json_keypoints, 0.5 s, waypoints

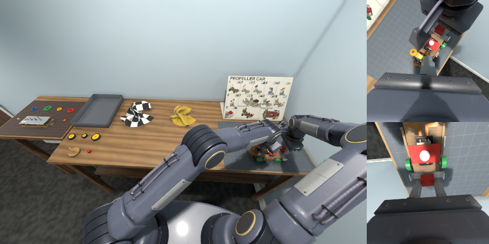R 461 -537 71, 0 -20 -98, 100 0 0, 32. L 437 -403 137, 25 -47 -85, -88 -47 0, 0. Base. Camera 52 0 728, 66 3 -75, 5 -100 0
{"right": {"points": [461.1, -512.7, 188.4, 435.1, -537.3, 71.0, 486.8, -537.1, 70.9]}, "left": {"points": [406.6, -347.6, 238.4, 427.9, -408.2, 136.6, 445.5, -398.7, 136.5]}, "base": [0.0, 0.0, 0.000]}

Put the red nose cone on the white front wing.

{"right": {"points": [460.8, -512.3, 188.5, 436.7, -536.7, 70.9, 485.4, -536.5, 71.0]}, "left": {"points": [406.7, -345.8, 237.9, 428.0, -406.5, 136.0, 445.6, -396.9, 136.0]}, "base": [0.1, -0.2, 0.000]}
